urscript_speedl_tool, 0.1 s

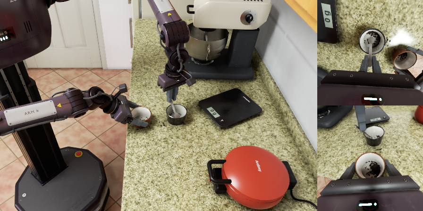R -53 727 730, 75 62 23, 30 0 -96, 83. L 64 682 784, -2 100 4, -85 0 -53, 11. Camera 762, 1 68 74, 100 -2 0

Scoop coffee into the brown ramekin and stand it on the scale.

speedl(in_tool([0.000, 0.000, 0.000, 0.00, 0.00, 0.00]), a=5) # right
rq_move(93) # right
speedl(in_tool([0.014, 0.005, 0.017, -0.01, 0.34, 0.00]), a=5) # left
rq_move(255) # left
